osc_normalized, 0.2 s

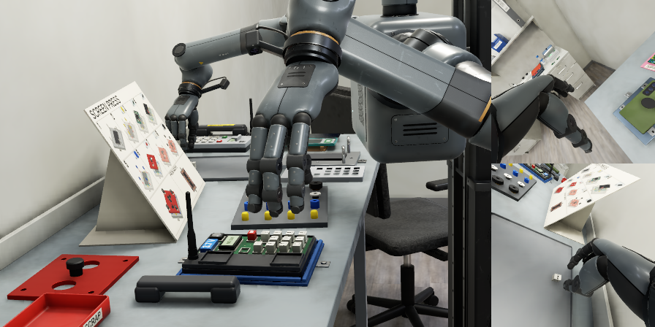R 521 -555 67, 0 5 -100, 45 89 4, 12, tips 16 27 124, 25 66 125, 6 44 75, -13 40 66. L 283 597 248, -1 2 -100, -39 -92 -1, 96, tips 17 13 122, 29 -106 123, 6 -107 125, -18 -107 121. Base. Camera 297 1381 460, 4 -97 -23, -100 -2 -6

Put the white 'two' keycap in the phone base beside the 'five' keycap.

[0.000, 0.000, -0.041, 0.000, 0.000, 0.000, 0.76, 0.000, 0.000, 0.000, 0.000, 0.000, 0.000, 0.000, 0.000, 0.000, 0.000, 0.000, 0.000, 0.000, 0.000, 0.000, 0.000, 0.000, 0.000, -1.00, 0.000, 0.000, 0.000, 0.000, 0.000, 0.000, 0.000, 0.000, 0.000, 0.000, 0.000, 0.000, 0.000, 0.000, 0.000]
